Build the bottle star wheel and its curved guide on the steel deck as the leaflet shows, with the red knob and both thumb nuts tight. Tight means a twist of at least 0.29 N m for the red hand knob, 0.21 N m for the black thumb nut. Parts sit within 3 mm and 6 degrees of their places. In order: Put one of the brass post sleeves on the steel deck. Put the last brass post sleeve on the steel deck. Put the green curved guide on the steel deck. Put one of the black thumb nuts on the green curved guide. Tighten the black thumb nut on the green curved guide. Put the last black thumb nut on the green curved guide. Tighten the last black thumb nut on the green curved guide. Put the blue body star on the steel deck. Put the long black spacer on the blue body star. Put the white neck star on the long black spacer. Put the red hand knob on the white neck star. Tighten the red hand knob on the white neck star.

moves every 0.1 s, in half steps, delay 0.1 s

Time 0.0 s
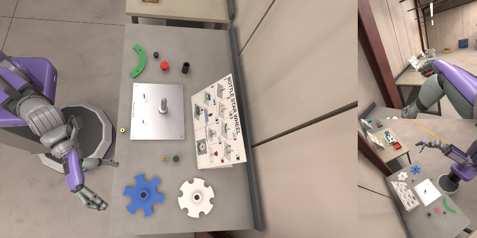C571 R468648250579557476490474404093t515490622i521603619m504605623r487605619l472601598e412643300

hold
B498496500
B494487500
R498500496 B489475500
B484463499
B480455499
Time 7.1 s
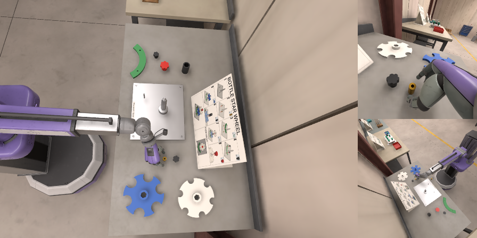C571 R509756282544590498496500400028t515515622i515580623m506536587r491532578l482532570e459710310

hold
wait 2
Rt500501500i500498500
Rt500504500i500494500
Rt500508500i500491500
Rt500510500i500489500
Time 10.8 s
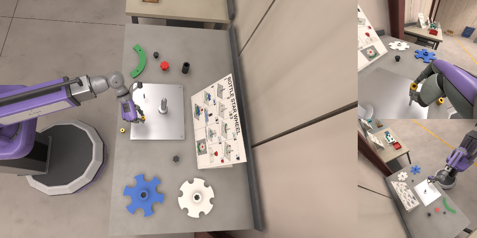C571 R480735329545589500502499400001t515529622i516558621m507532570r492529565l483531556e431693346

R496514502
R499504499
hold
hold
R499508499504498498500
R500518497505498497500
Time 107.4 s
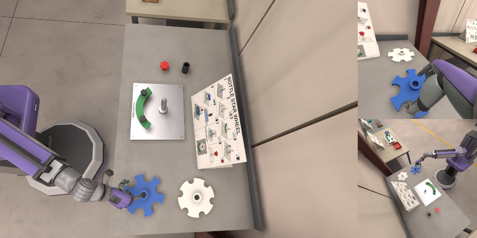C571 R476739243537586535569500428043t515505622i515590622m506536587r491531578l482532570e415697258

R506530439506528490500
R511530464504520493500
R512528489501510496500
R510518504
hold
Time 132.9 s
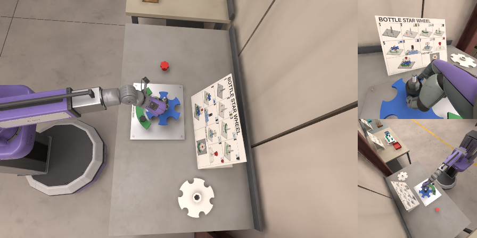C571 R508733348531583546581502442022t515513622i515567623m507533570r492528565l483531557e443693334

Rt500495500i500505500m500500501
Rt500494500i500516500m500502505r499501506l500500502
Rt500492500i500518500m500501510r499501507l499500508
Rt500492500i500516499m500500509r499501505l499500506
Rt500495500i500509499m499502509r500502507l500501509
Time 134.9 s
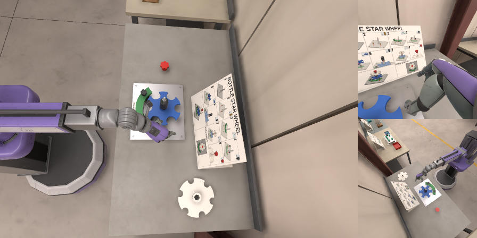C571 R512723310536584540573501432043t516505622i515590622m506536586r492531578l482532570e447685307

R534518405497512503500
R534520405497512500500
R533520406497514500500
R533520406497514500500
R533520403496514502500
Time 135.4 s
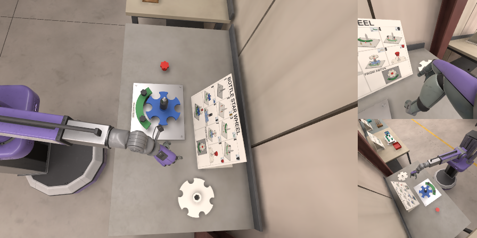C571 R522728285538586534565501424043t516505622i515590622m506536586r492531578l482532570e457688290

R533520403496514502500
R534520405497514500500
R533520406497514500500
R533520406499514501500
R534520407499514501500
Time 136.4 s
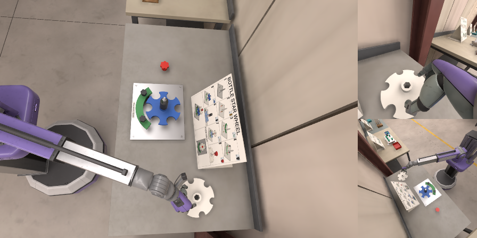C571 R541741236542588522546500411043t516505622i515590622m506536586r492531578l482532570e480698256

R518526486499504499500
R508518500
R503508503
hold
hold
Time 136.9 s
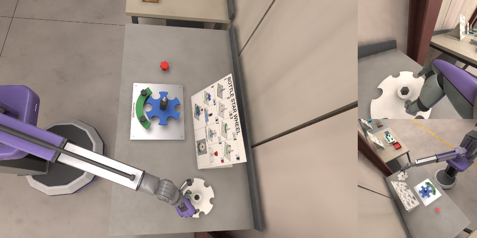C571 R545747231543588520543500410043t516505622i515590622m506536586r492531578l482532570e485704253

hold
hold
hold
R497496503
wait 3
R507514504
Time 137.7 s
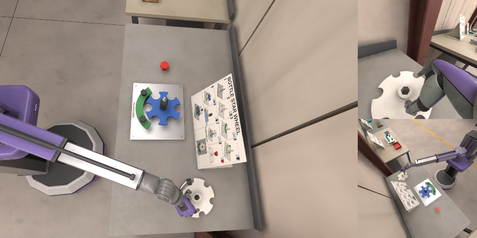C571 R545747232543588520543500410043t516505622i515590622m506536586r492531578l482532570e485704254

R516532509
R522540511
R520536510
R515530508
R510522506
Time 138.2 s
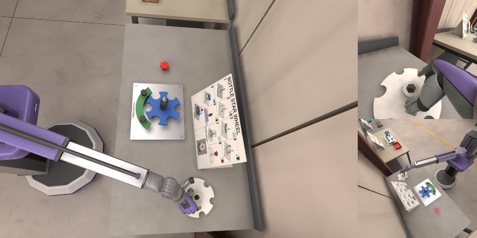C571 R550755234543588520543500410043t516505622i515590622m506536586r492531578l482532570e490710255

R504510504
hold
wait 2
Rt500501500i500498500
Rt500504500i500495500
Rt500508500i500492501
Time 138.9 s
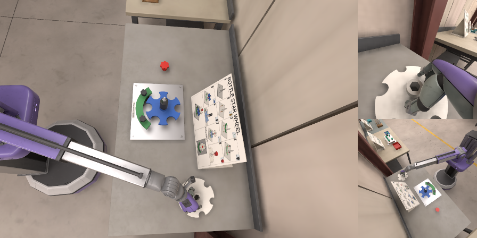C571 R551758234543588520543500410043t516505622i515589622m506536586r492531578l482532570e491713256

Rt500510500i500490500
Rt500509500i500489500
Ri500489500
Rt500504500i500491500
Rt500495500i500497500
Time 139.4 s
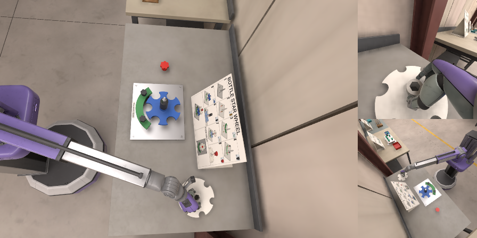C571 R551758234543588520543500410024t515516622i515575623m506536586r492531578l482532570e491713256

Rt500499500i500498500
Rt500509498i501489498m500499497r500499497l501499498
Rt501520496i502480496m500498496r500499496l501499496
Rt502522495i503477495m500498496r500499496l502499496
Rt501522495i503476494m500498496r500499496l502499496
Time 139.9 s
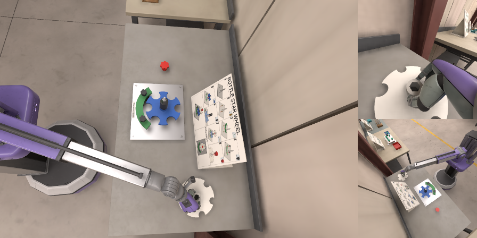C571 R551758234543588520543500410021t515517622i515570623m506535583r492530575l482531567e491714256

Rt502524494i504475494m500498496r500499496l502500496
Ri503476494m500499496r500499496l501499496
Rm500499496r500499496l501499496
Rm500499496r500499496l500499496
R497492500m500499496r500499496
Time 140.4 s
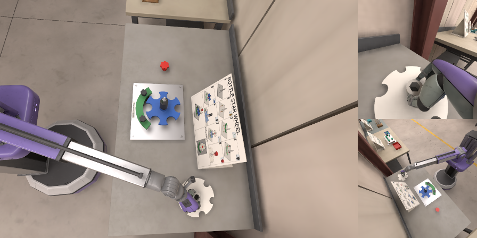C571 R551758234543588520543500410019t515517622i515569623m506533578r492529570l484530561e491713256

R495474503m500499496r500499496
R489450512m500499496r500500496l500501499
R476436533500498500500
R461432553500496500500m500500497l500501499
R451434567500494500500r500500497
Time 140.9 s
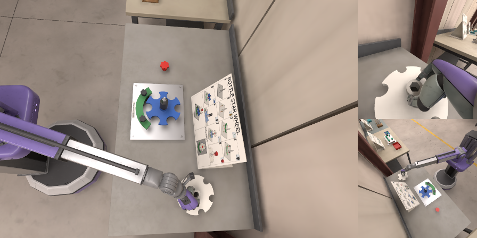C571 R548749239542588520544500410019t515517622i515569623m507531572r492528566l483531557e489706259

R446438575500494500500
R445442577500494500500
R442446580501494501500
R442448580501494501500
R442450580500494500500
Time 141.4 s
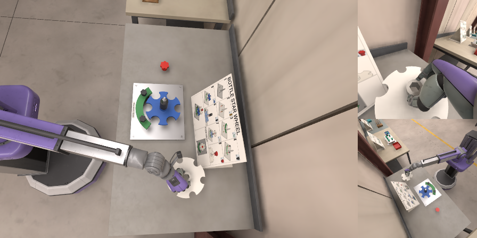C571 R534733259541588522548500412019t515517622i515569623m507532571r492528564l483531557e474693275

R442450583500494500500
R445450585501494501500
R448452588501494501500
R453454589501494501500
R456456592501494499500
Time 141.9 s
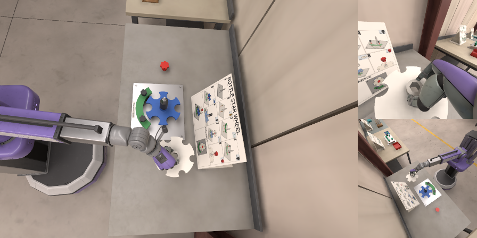C571 R519721282540588524552499415019t515517622i515569623m507532571r492528564l483531557e458683293

R460458596501494499500
R466462598501494501500
R472464601501494501500
R478468603501494501500
R485472604500494500500
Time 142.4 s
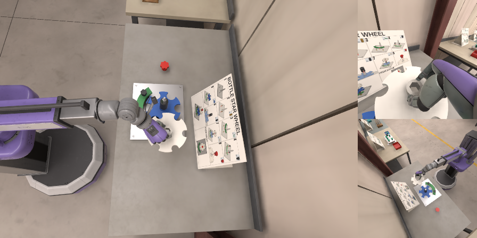C571 R510711308539588526556499417019t515517622i515569623m507532571r492528564l483531557e448674313

R491474607501494499500
R493478607503494500500
R496482604501494501500
R496486595500494500500
R496494580500494500500
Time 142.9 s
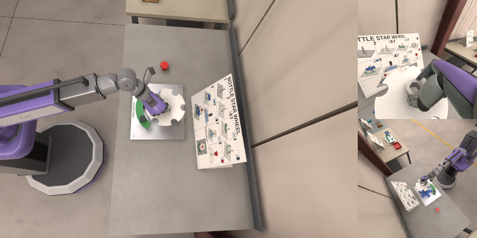C571 R508706337538588528560499420019t515517622i515569623m507532571r492528564l483531557e446670335

R497502564
R498512541
R497518519503498500500
R497514506
hold
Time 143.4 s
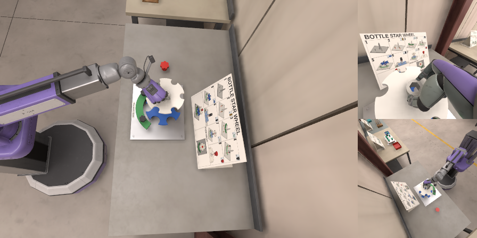C571 R508709350537588529562500422019t515517622i515569623m507532571r492528564l483531557e446671347

hold
hold
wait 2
R497496495
hold
R498496496
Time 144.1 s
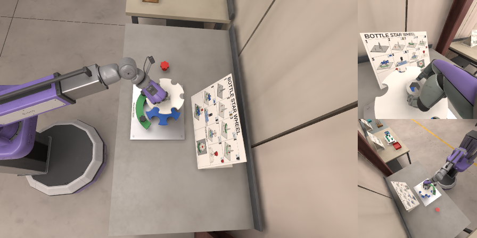C571 R508710349537588529562500422019t515517622i515569623m507532571r492528564l483531557e446672347

hold
hold
R496512496499498499500
R494524497
R496530496
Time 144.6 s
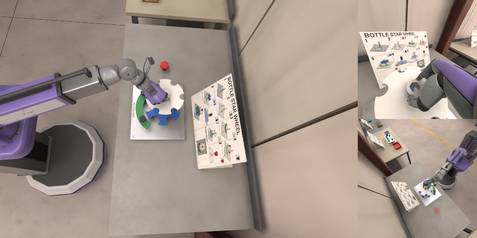C571 R508712349537588529563499422019t515517622i515569623m507532571r492528564l483531557e446673346

R497532497
R497532497
R499530499
R497530497
R497526497
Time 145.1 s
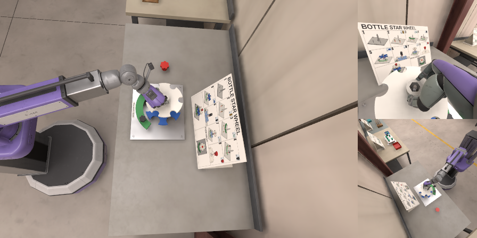C571 R507721349537588529563499422019t515517622i515569623m507532571r492528564l483531557e445681346

R497514497
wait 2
R500498497
Rt500518496i503482496r500501499
R499500499t500506499i501494499r500500499
Rt500499500i500501500r500499500
Rr500499500
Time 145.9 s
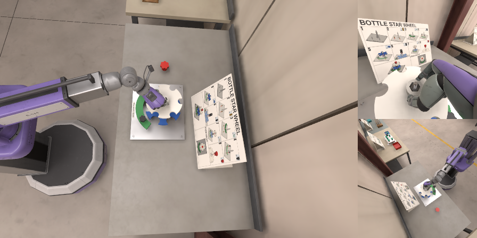C571 R507724349537588529563499422020t515516622i515570623m507532571r492528564l483531557e445684346

Rt500499500
Rt500499500i500501500
Rt500497500i500502500
Rt500493500i500509500m500501503r500500503l500500503
Rt500490500i500513500m500501507r499502507l500500505
Rt499487499i500514499m500500509r499502507l499501510
Rt499485499i500512499m500502511r499501506l499501506
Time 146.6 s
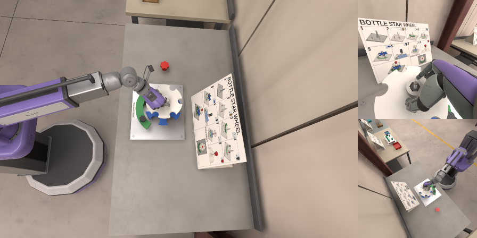C571 R507724349537588529563499422035t516507622i515582623m507532575r492528569l483531560e445684346

Rt498487499i500508499m500503509r500501503l500500503
Rt499496500m500504506r500501503l500501502
Rt500503501r500501503l500501502
Rt500506501m500501502r499502504l500501505
Rt500505501
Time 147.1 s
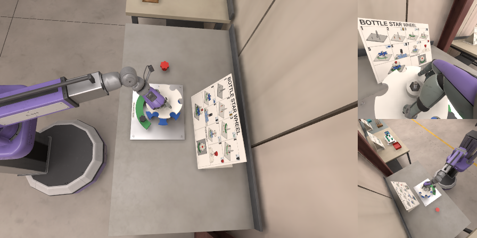C571 R507724349537588529563499422052t515497622i515592622m507536586r492530576l482532567e445684346

Rt500504500r500501502
hold
R498494496t500503500l500500501
R494476495
R490454496
R485442516
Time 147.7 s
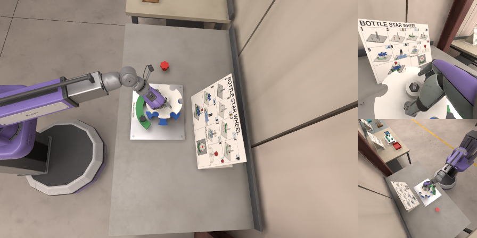C571 R507722349537588529563499422047t515502622i515592622m507536587r491532579l482532570e444683346

R482444541499498501500
R484468569
R490496590499498501500
R493516598
R494526599
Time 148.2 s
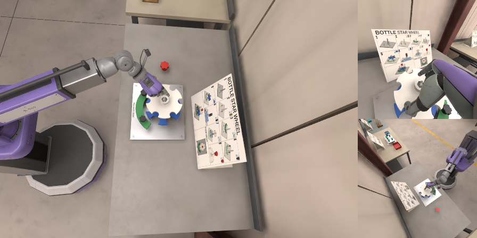C571 R503712362536589529564499423047t515502622i515592622m507536587r491532579l482532570e442674357

R496532598500498503500
R496534595
R496536595499498501500
R495536592
R498542589500498503500
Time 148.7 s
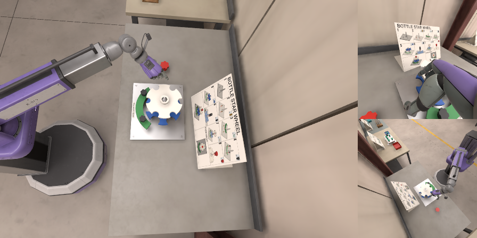C571 R502722389534590528564499424047t515502622i515592622m507536587r491532579l482532570e443681381

R499546588
R500550581
R501550568500498500500
R504550547
R506550529
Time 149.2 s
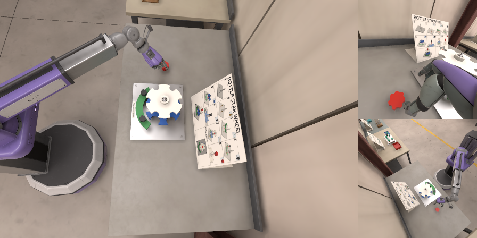C571 R502735412533590527565499424047t515502622i515592622m507536587r491532579l482532570e445692401

R504542514500498503500
R503530505
R501516501500500500500
hold
hold
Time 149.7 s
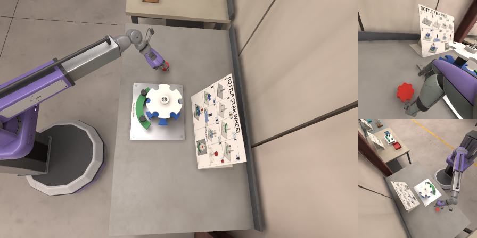C571 R504745417532591527566499425047t515502622i515592622m507536587r491532579l482532570e447701405

hold
R504514504
R510530509
R513536512503500500500
R512536511
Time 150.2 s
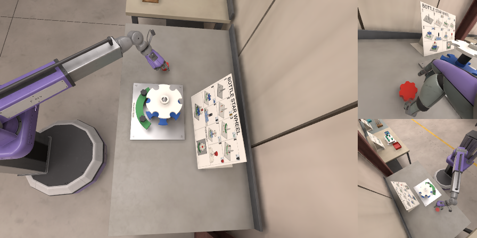C571 R505750418532591527566499425047t515502622i515592622m507536587r491532579l482532570e449704407

R509528508
R506520505
R501510501
hold
hold
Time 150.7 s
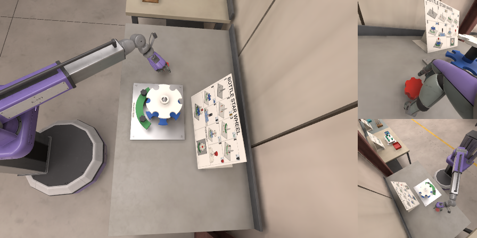C571 R507756420532590528566500425047t515502622i515592622m507536587r491532579l482532570e451710409

Rt500501500i500498500
Rt500505500i500495501
Rt500508500i500492501
Rt500511500i500492501
R500498497t500509500i500491501
Rt500507500i500490500
Rt500497500i500489500
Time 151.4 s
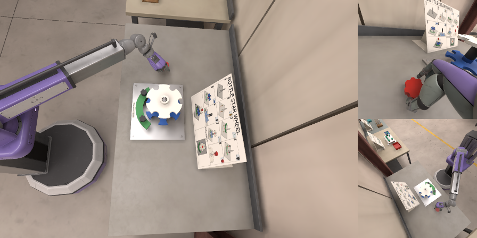C571 R507756420532590528566500425032t515512622i515582623m507536587r491532579l482532570e451710409

Rt500491500i500492500
Rt500499500i500502500r500500499
Rt500508499i501498500m500499497r500499496l501500498
Rt501521497i502486498m500498496l502499496
Rt501519497i502483498m500498496r500499496
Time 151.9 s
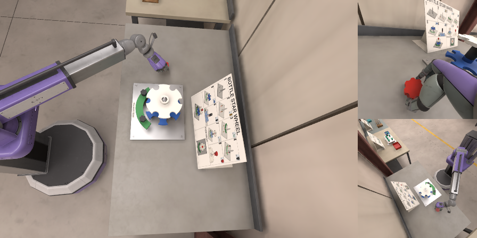C571 R508756420532590528566500425029t515512622i515575623m507536587r491531578l482532570e451710409

Rt501517497i502482497m500498496r500499496l502499496
Rm500498496r500499496l501499496
Rm500498496r500499496l501499496
Ri501484497m500499496r500499496l501499496
Rm500499496r500499496l501500497
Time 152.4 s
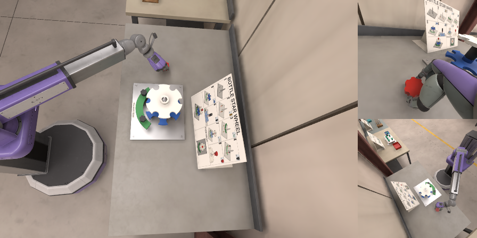C571 R508756420532590528566500425024t515515622i516574623m507533580r492530572l483530563e451710409

R499492499m500499496r500499496l501500497
R498472496m500499496r500499496
R498450490
R497432470m500500497r500500496l500501499
R497420452
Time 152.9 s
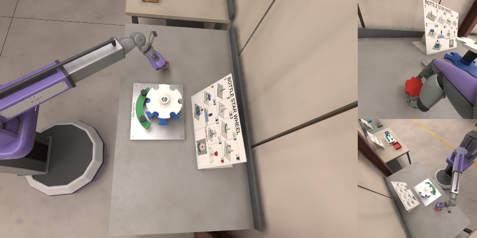C571 R507751419532590528566500425023t515515622i515574623m507531574r492528568l484530558e451706408

R498416434500502500500
R499418426m500501498r500500497l500501500
R498420421
R497426419
R498430415499502499500
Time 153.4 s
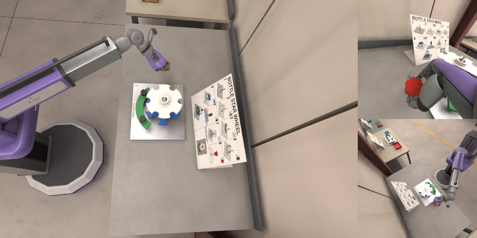C571 R507730403532590528565500424023t515515622i515574623m507532571r492529565l483531557e450687393

R496434414
R498436409500502500500
R499440405
R497448404500502500500
R497452401
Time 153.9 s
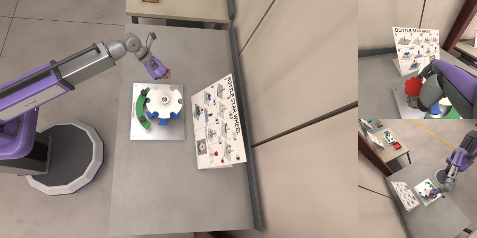C571 R507713379532591528564500423023t515515622i515574623m507532571r492528564l483531557e448673373

R497460401501502499500
R497470407
R497482419500502500500
R498492434
R499508456499502499500
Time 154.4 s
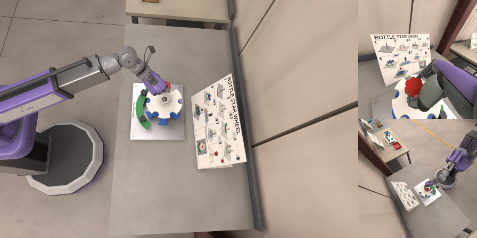C571 R507704355533590528564501423023t515515622i515574623m507532571r492528564l483531557e447666352

R499520477
R498516493
hold
hold
hold
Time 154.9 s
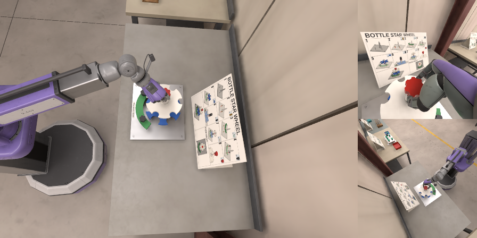C571 R507707349534590527563500422023t515515622i515574623m507532571r492528564l483531557e446669347

R499500499
R499504499
R499506499
R499506499
R499508499
R499508499
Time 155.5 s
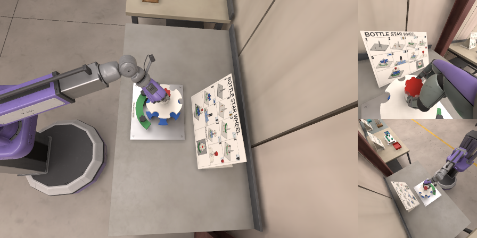C571 R507709349534590527563500422023t515515622i515574623m507532571r492528564l483531557e446670348

R497508497
R497506497
R500506497
R500506497
R497506497
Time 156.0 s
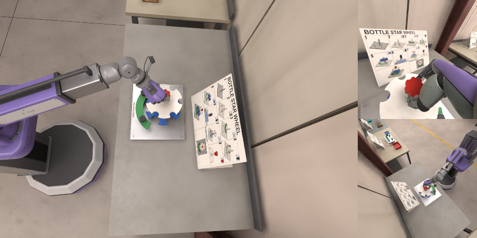C571 R507711349534590527563500422023t515515622i515574623m507532571r492528564l483531557e446673348

R497506497
R499508499
R499508499
R499504499
R499502499
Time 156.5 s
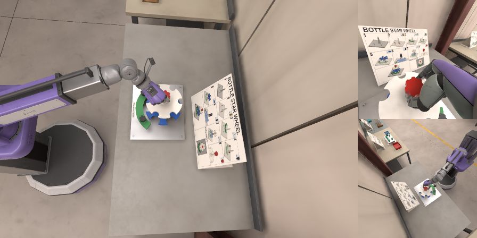C571 R507714349534590527563500422023t515515622i515575623m507532571r492528564l483531557e446675347

hold
R499498499
hold
Rt499516497m500500499
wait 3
Rt500509499i501489499
Rt500502500i500498500r500500499
Rt500499500i500501500r500500499
Rr499500500
Rt500499500i500501500r499500500
Rt500499500r500500499
Rt500495500i500504500r500500499
Rt500492500i500509500m500501507r500500503l500501504
Rt500494500m500501511l500500508
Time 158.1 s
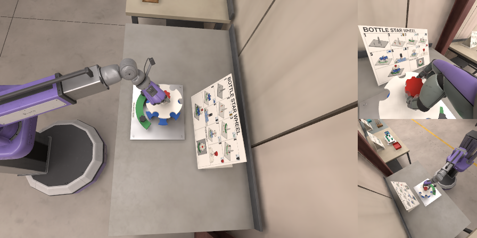C571 R507714349534590527563500422028t515513622i515578623m507532570r492528564l483531557e446675348

Rt500498500m499503512r499502509l500500510
Rt500501500m499503509l500500506
Rm499502506r500501504
R509498508499500501500m500501503r500501503l500501502
R536498532495500506500m500501502r500501503l500501502
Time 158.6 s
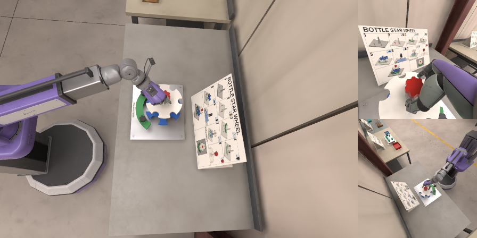C571 R507714349534590527563500422038t515508622i515587623m506535584r492530574l482531566e446675348

R534498546494500510500m500501502l500501502
R477498538r500501502l500500504
R425496509
R418496459l500500502
R439498424i496489502
